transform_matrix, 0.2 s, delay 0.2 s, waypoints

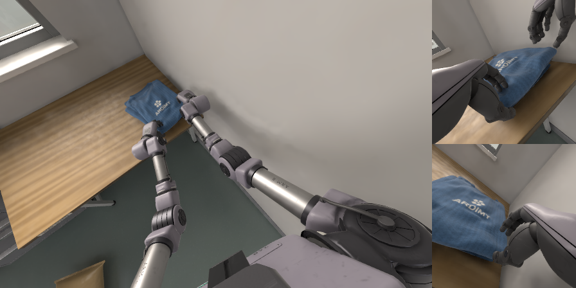R 752 -78 120, 30 8 -95, 92 25 31, 44, tips 15 17 124, 23 76 125, 5 76 125, -13 77 121, -34 77 110. L 679 93 77, 27 -28 -92, -95 9 -31, 44, tips 15 -17 125, 23 -76 125, 5 -76 125, -13 -77 122, -34 -77 109. Base. Camera 210 -24 815, 33 -16 -93, -43 -90 0
right matrix: -0.260 0.918 0.300 0.752 0.966 0.246 0.083 -0.078 0.003 0.311 -0.950 0.120; gripper: 0.044; thumb: 0.015 0.017 0.124; index: 0.023 0.076 0.125; middle: 0.005 0.076 0.125; ring: -0.013 0.077 0.121; little: -0.034 0.077 0.110
left matrix: -0.165 -0.948 0.271 0.679 -0.955 0.086 -0.283 0.093 0.245 -0.306 -0.920 0.077; gripper: 0.044; thumb: 0.015 -0.017 0.125; index: 0.023 -0.076 0.125; middle: 0.005 -0.076 0.125; ring: -0.013 -0.077 0.122; little: -0.034 -0.077 0.109
base: 0.000 0.000 0.000

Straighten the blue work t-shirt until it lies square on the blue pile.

right matrix: -0.253 0.922 0.293 0.752 0.967 0.241 0.080 -0.078 0.003 0.303 -0.953 0.116; gripper: 0.045; index: 0.023 0.076 0.126; middle: 0.005 0.077 0.125
left matrix: -0.162 -0.948 0.272 0.679 -0.957 0.083 -0.279 0.093 0.242 -0.306 -0.921 0.079; thumb: 0.015 -0.018 0.125; index: 0.023 -0.077 0.125; middle: 0.005 -0.077 0.126; ring: -0.013 -0.076 0.122
